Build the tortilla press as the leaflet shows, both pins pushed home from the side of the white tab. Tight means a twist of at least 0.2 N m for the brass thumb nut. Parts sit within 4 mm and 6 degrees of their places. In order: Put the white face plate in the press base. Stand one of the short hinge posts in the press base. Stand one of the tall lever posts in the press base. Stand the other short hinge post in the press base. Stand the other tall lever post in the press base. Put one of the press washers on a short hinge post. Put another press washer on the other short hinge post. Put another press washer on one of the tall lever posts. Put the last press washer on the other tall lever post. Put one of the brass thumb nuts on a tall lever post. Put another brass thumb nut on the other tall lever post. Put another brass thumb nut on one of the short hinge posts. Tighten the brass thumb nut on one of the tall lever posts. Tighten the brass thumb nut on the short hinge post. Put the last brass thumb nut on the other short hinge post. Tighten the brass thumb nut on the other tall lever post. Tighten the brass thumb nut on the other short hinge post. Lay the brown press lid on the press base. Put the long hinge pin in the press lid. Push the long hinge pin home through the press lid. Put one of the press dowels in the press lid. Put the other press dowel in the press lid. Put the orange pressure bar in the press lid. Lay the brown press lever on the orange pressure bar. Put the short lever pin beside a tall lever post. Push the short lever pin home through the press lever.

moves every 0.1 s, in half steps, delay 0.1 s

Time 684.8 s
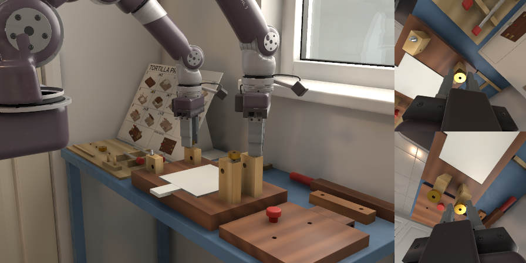C514 R535571476500600500506500600032e493465449 L499584538500600500522500598032e449482518

R497498501501458498500 L498498499501458498500
R497496501500486500500
hold
hold
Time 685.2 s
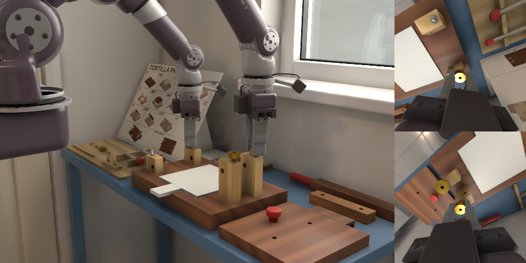C514 R535571476500600500479500598024e493465449 L499584538501600500495500600026e449482518

hold
R497496501500532500500 L496498499500532500500
R497496501500564500500 L496498499500564500500
R497496501500588500500 L498498499500588500500
R497496501500606500500 L498498499500604500500
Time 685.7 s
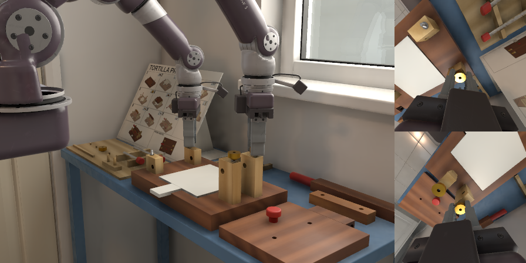C514 R535571476500600500510500599024e493465449 L499584538501600500528500596026e449482518

R497498501500612500500 L498498499500610500500
R498498499500614500500 L497500501500612500500
R498496499500614500500 L497498501500612500500
R498496499498612499500 L497498501500610500500
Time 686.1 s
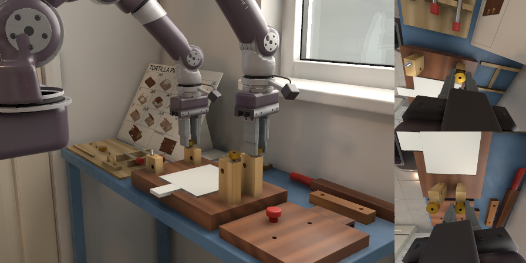C514 R535571476500600501582500558024e493465449 L499584538501600500590499543026e449482518

R498496499498612499500 L497498501502612501500
R498496499500612500500 L497498501502612501500
R498498499500610500500 L498498499500610500500
R496498499500610500500 L498500499500610500500
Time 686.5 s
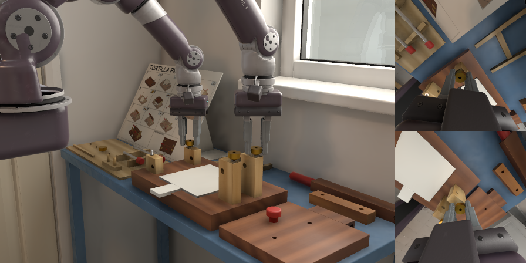C514 R535571476500600501597500476024e493465449 L499584538501600500592499460026e449482518

R496498499500612500500 L500500500502610501500
R496498500500612500500 L500500500502612501500
R496498500500610500500 L500498500500612500500
R496498500500612500500 L498498499500612500500
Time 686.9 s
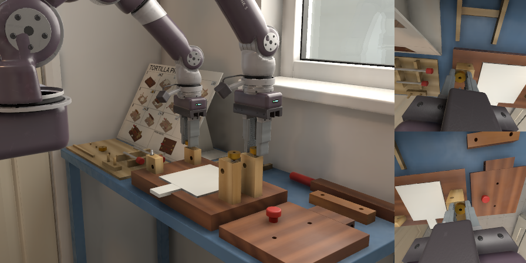C514 R535571476500600501546500411024e493466449 L499584538501600500530500405026e449482518

R496498500500612500500 L498498499500610500500
R496498500500612500500 L498498499500612500500
R496498500500612500500 L498498499500612500500
R496498500500612500500 L499498497500612500500
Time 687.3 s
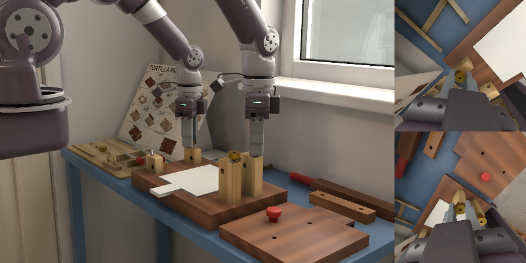C514 R535571476500600501463501407024e493465449 L499584538500600500448500415026e449482518

R496498500500612500500 L499498497500612500500
R496498500500612500500 L499498497500612500500
R497498501500612500500 L499498497500612500500
R497498501500610500500 L499498497500610500500
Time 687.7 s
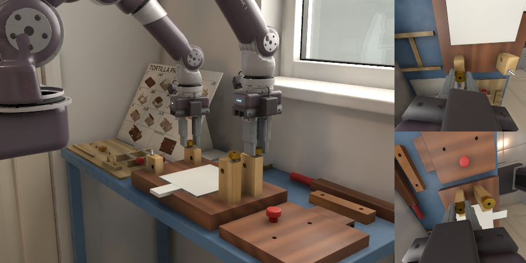C514 R535571476501600501406501467024e493466449 L499584538500600500401500483026e449482518

R497498501500612500500 L498498499500612500500
R497498501500608500500 L498498499500610500500
R497498501500594500500 L498498499500594500500
R497496501500576500510 L498498499500576500510
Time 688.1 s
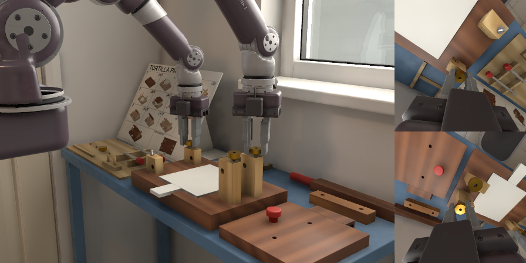C514 R535571476500600500412500547024e493466449 L499584538501600500421501562026e449482518

R497496501500542500508 L498498499500542500506
L496498499500514500500
R498498499500502500500
R498498499500494500500 L498498499500494500500
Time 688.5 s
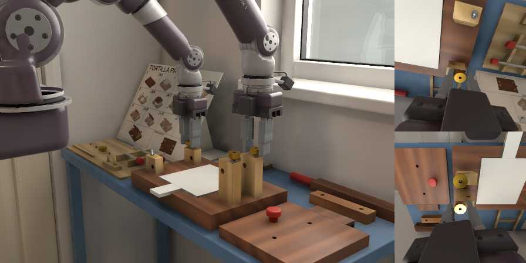C514 R535571476500600500428500569032e492466449 L499584538501600500441500581032e449482518

R498498499500468500500 L498498499500468500500
R498498499500438500500 L498500499500438500500
R498498499500412500500 L498500499500412500500
R498498499500398500500 L498498499500396500500
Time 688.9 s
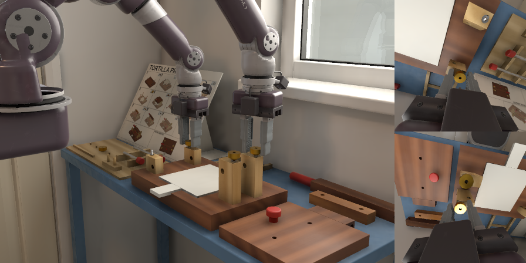C514 R535571476500600500409500542032e492466449 L499584538500600500418500557032e449482518

R497498501500390500500 L498498499500390500500
R496498500502388501500 L498498499501388498500
R496498499502388501500 L498498499501388498500
R499498497500388500500 L498498499500388500500
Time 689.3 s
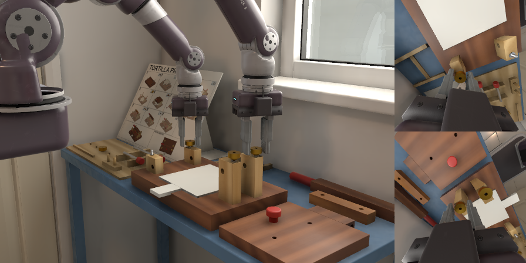C514 R535571476500600501408500460032e492465449 L499584538501600500403501476032e449482518

R498498499500390500500 L498498499500390500500
R497500501500390500500 L497498501500390500500
R498498499500388500500 L497498501500388500500
R498498499500388500500 L498498499500388500500
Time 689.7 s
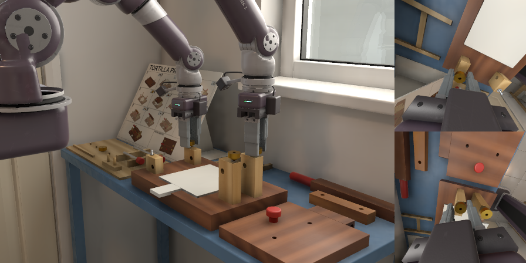C514 R535571476500600501470501405032e492466449 L499584538501600500454500411032e449482518

R498498499500390500500 L498498499498390499500
R496498499500390500500 L498498499499390497500
R496498499500388500500 L496498499500388500500
R498498499500388500500 L496498499500388500500
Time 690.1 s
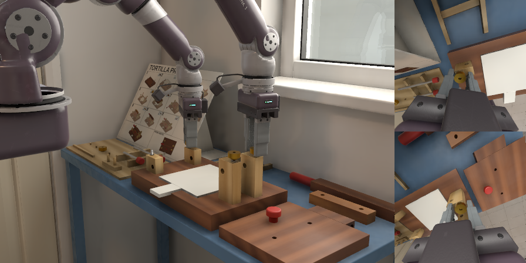C514 R535571476500600501552500414032e492466449 L499584538501600500536500407032e449482518

R498498499500388500500 L498498499500388500500
R498498499500390500500 L497498501500390500500
R498498499500390500500 L497498501501390498500
R498498499500390500500 L498498499501390498500
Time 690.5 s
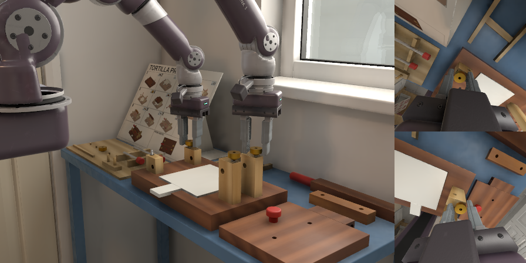C514 R535571476500600501598500483032e492466449 L499584538500600500594500466032e449482518

R496498499500388500500 L498498499498388499500
R496498499500388500500 L498498499498388499500
R497498501500388500500 L496498499500388500500
R497498501501388498500 L496498499500388500500
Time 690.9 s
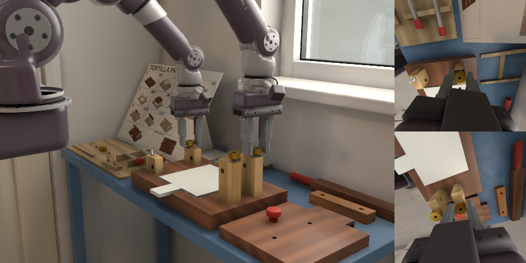C514 R535571476500600500577500563032e492466449 L499584538500600500587500549032e449482518

R498498499503390499500 L498498499501390498500
R498498499500392500500 L498498499501392498500
R498498499500404500500 L498498499500404500500
R498498499500424500468 L498498499500424500468
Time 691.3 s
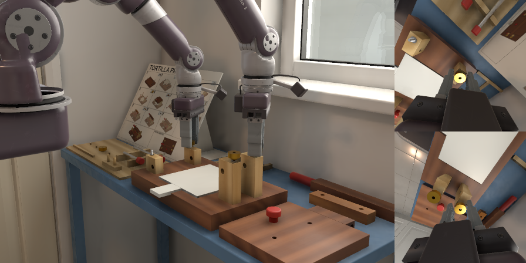C514 R535571476500600500505500600032e492466449 L499584538501600500522500597032e449482518

R498498499500458500500 L498498499500458500500
hold
hold
hold
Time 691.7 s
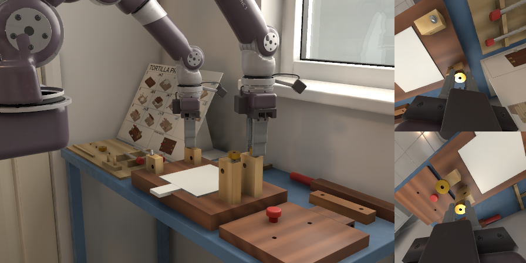C514 R535571476500600500478500598024e492466449 L499584538501600500496500600026e449482518

hold
R497498501500532500500 L498498499500530500500
R497498501500566500500 L498498499500564500500
R497498501500590500500 L498498499500590500500
R497498501500606500500 L498498499500604500500
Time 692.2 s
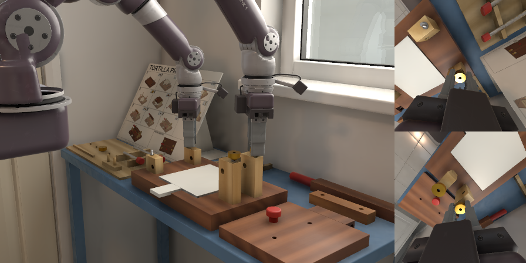C514 R535571476500600500502500600024e492466449 L499584538500600500519500598026e449482518

R497498501500612500500 L498498499500610500500
R498498499500614500500 L498498499500612500500
R498498499500614500500 L498498499500610500500
R498498499498612499500 L497498501500610500500
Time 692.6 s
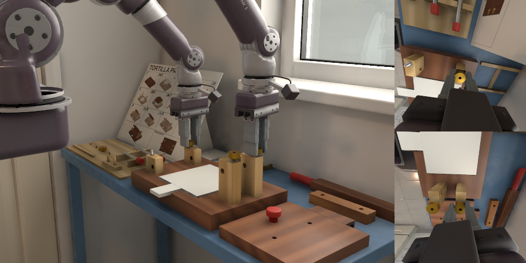C514 R535571476500600501582500558024e492466449 L499584538501600500590500543026e449482518

R498498499498610499500 L497498501500610500500
R498498499500612500500 L498498499500612500500
R498498499500610500500 L498498499500610500500
R498498499500610500500 L498498499500610500500
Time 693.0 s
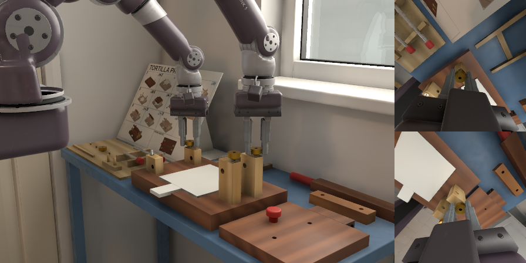C514 R535571476500600501597500476024e492466449 L499584538501600500592499460026e449482518

R496498500500610500500 L500498500500610500500
R496498500500612500500 L500498500500612500500
R496498500500612500500 L500498500500612500500
R496498500500612500500 L500498500500612500500
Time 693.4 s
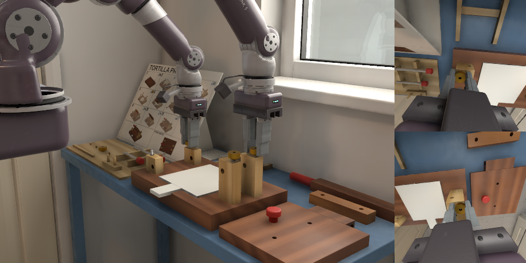C514 R535571476500600501546501411024e492466449 L499584538500600500530499405026e449482518

R496498500500612500500 L500498500501612498500
R496498500500612500500 L498498499501612498500
R496498500500610500500 L498498499500610500500
R496498500500612500500 L499498497500612500500
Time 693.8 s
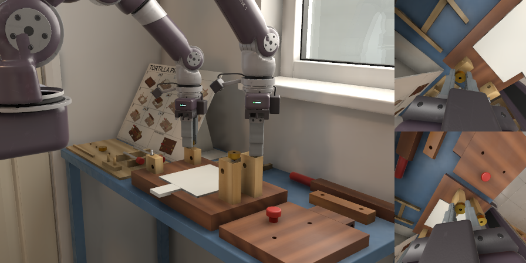C514 R535571476500600501464501407024e492466449 L499584538501600500448500414026e449482518

R496498500500612500500 L499498497500612500500
R497498501500610500500 L499498497500610500500
R497498501499612502500 L499498497500612500500
R497498501500612500500 L499498497500612500500
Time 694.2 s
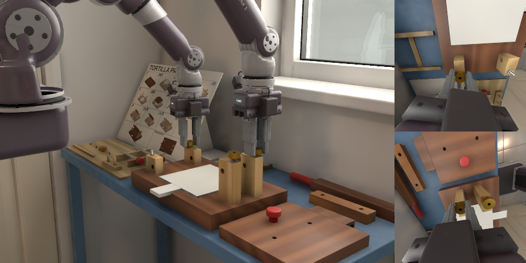C514 R535571476500600501406501467024e492466449 L499584538500600500401500483026e449482518

R497498501500612500500 L498498499500612500500
R497498501500608500500 L498498499500608500500
R497498501500596500500 L498498499500596500500
R497498501500574500510 L498498499500576500510
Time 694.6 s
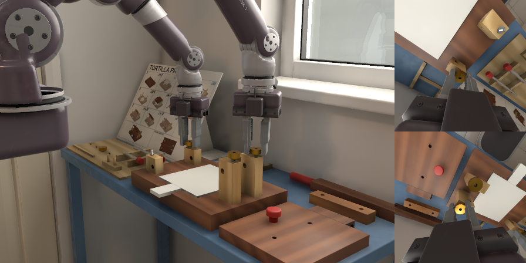C514 R535571476500600501412500547024e492466449 L499584538501600500421500561026e449482518

R497498501500542500508 L498498499500544500506
R497498501500514500500
hold
R498498499500494500500 L496498499500494500500
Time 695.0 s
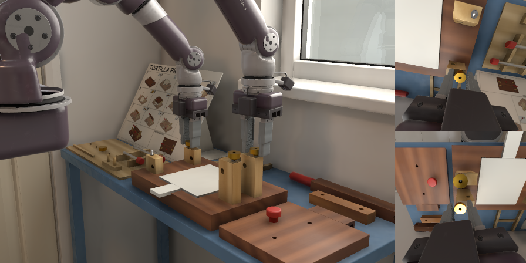C514 R535571476500600501428500569032e492466449 L499584538501600500441500581032e449482518

R498498499500470500500 L496498499500468500500
R498498499500440500500 L498498499500438500500
R496498499500412500500 L498498499500412500500
R496498499500396500500 L498498499501396498500
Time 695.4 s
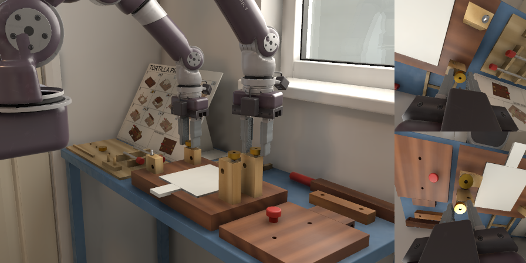C514 R535571476500600500409500542032e492466449 L499584538500600500418500557032e449482518

R498498499500390500500 L498498499501392498500
R498498499500390500500 L498498499500390500500
R498498499500390500500 L498498499500390500500
R498498499502388501500 L498498499500388500500
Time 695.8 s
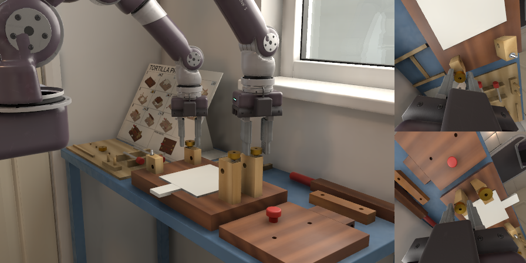C514 R535571476500600500408500461032e492466449 L499584538501600500403501477032e449482518

R498498499502388501500 L498498499500388500500
R498498499500388500500 L498498499500388500500
R498498499500388500500 L498498499500388500500
R497498501500390500500 L497498501500390500500
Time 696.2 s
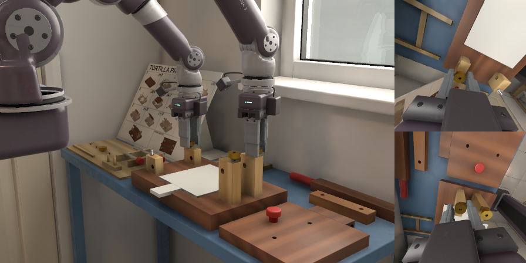C514 R535571476500600501470501405032e492466449 L499584538500600500454500411032e450482518

R498498499500390500500 L497498501501390498500
R498498499500388500500 L498500499501390498500
R496498499500390500500 L498498499498390499500
R496498499500390500500 L498498499498388499500
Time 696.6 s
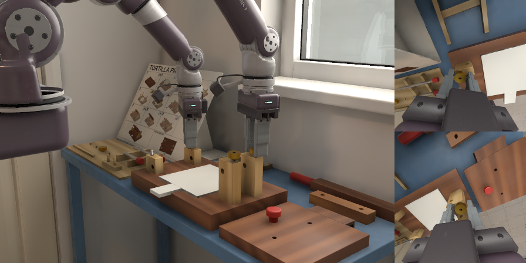C514 R535571476500600501552500415032e492466449 L499585538501600500536500407032e449482518

R498498499500388500500 L496498499500388500500
R498498499500388500500 L496498499500388500500
R498498499500390500500 L497498501501390498500
R498498499500390500500 L497498501501390498500
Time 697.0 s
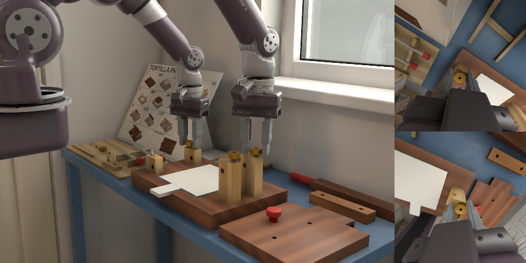C514 R535571476500600500599500484032e492466449 L499584538500600500595500467032e449482518

R498498499500390500500 L498498499500390500500
R497498501500388500500 L498498499500390500500
R497498501500388500500 L498498499501388498500
R498498499502390501500 L496498499501390498500
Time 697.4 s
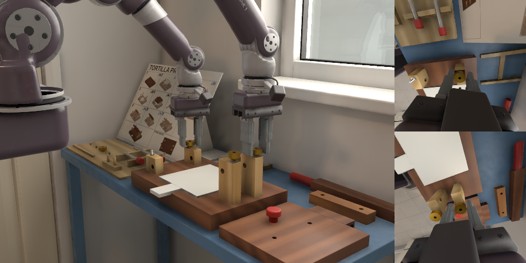C514 R535571476500600500577500564032e492466449 L499584538500600500587500549032e449482518

R498498499502390501500 L496498499498390499500
R498498499501392498500 L498498499500392500500
R498498499501406498500 L498498499501406498500
R498496499500424500468 L498498499501424498468
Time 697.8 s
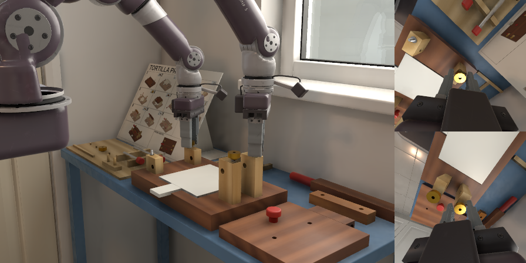C514 R535571476500600500506500600032e492466449 L499584538500600500523500597032e449482518

R498496499500458500500 L498498499500456500500
hold
hold
R497498501500500500500
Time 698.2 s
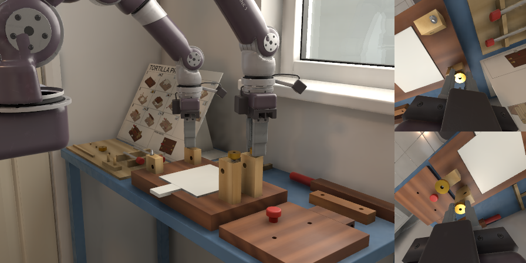C514 R535571476500600500479500598024e492466449 L499584538500600500495500600026e449482518

Re506494502
hold
hold
hold
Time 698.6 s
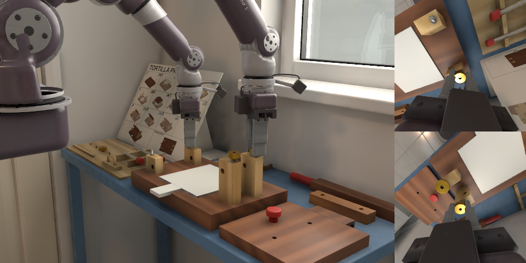C514 R535571476500600500479500598024e493466449 L499584538500600500495500600026e449482518

R497498501500532500500 L498498499500532500500
R497498501500564500500 L498498499500566500500
R497498501500588500500 L498498499500588500500
R497498501501606498500 L498498499500602500500
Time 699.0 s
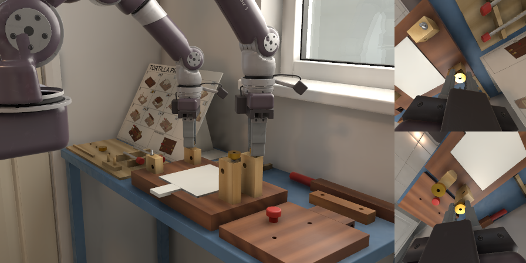C514 R535571476500600500510500599024e493466449 L499584538500600500528500596025e449482518

R497498501501614498500 L498498499500610500500
R497498501500612500500 L498498499500610500500
R497498501500612500500 L498498499500612500500
R497498501500614500500 L498498499500612500500
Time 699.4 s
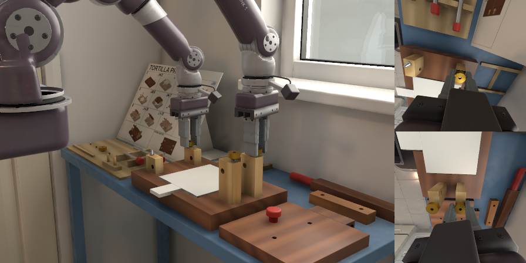C514 R535571476500600500581499559024e492466449 L499584538501600500590499544025e449482518

R497498501500616500500 L498498499500612500500
R497498501500614500500 L498498499500612500500
R497498501500612500500 L498498499499612502500
R497498501500612500500 L498498499499610502500
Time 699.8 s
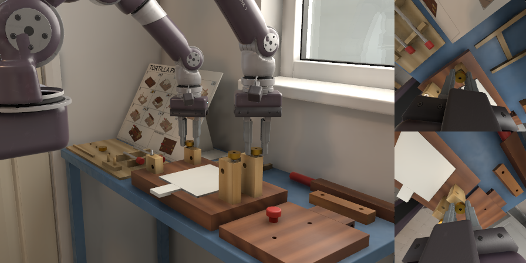C514 R535571476500600500597500477024e492466449 L499585538501600500592499460025e449482518

R497498501500614500500 L498498499500610500500
R497498501500614500500 L498498499500612500500
R497498501500614500500 L498498499500612500500
R497498501500612500500 L498498499500610500500
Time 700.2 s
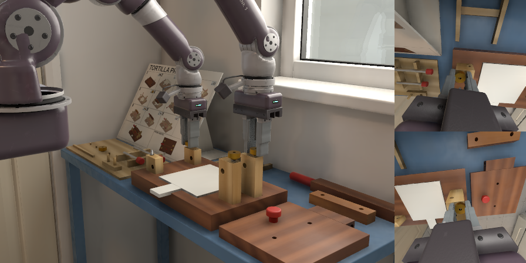C514 R535571476500600500547500412024e493466449 L499585538501600500530500405025e449482518

R497498501500614500500 L498498499500612500500
R496498500500616500500 L498498499500612500500
R496498500500614500500 L498498499500610500500
R497498501500614500500 L498498499500612500500
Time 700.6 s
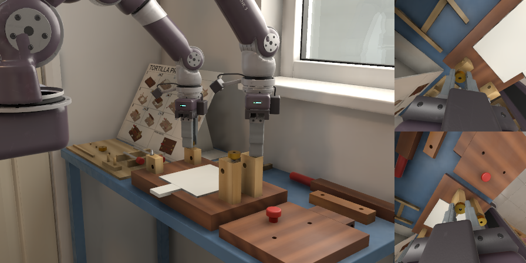C514 R535571476500600501464501407024e492466449 L499585538500600500448500415025e449482518

R497498501500612500500 L498498499500610500500
R497498501500614500500 L498498499500612500500
R497498501500614500500 L498498499500612500500
R497498501500614500500 L498498499500612500500
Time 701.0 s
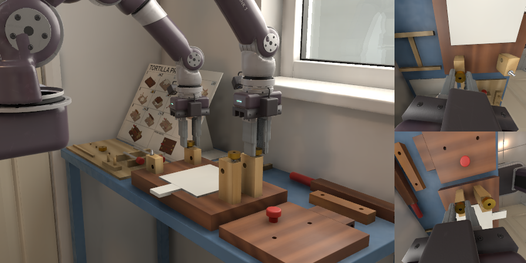C514 R535571476500600501406501465024e492466449 L499585538500600500402500483025e449482518

R497498501500614500500 L498498499500612500500
R497498501500612500500 L498498499500610500500
R497498501499596502500 L498498499500594500500
R497498501499578502510 L498498499500576500510
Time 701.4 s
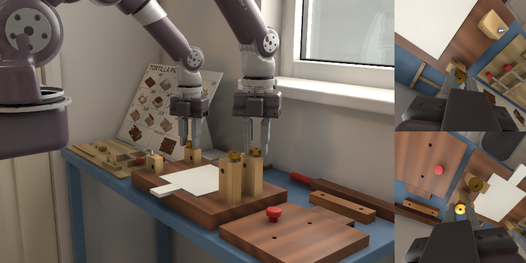C514 R535571476500600501411500546024e492466449 L499585538500600500421500561025e450482518

R497498501500546500508 L498498499500544500507
R497498501500516500500
hold
R496498499500496500500 L498498499501494498500
